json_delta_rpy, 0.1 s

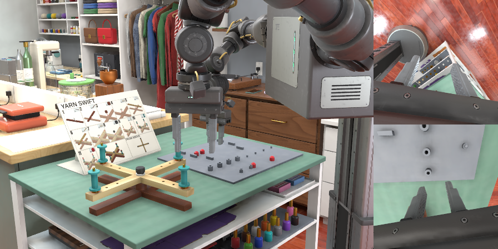R 234 -473 134, 2 1 -100, -76 65 0, 37. L 401 259 336, 0 0 -100, 96 -27 0, 60. Base. Camera 509 1137 600, -10 -97 -24, -99 11 -1

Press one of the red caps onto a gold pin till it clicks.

{"right": {"position": {"x": -21.7, "y": -3.6, "z": -9.7}, "rotation": {"roll": -0.3, "pitch": 0.3, "yaw": 0.0}}}
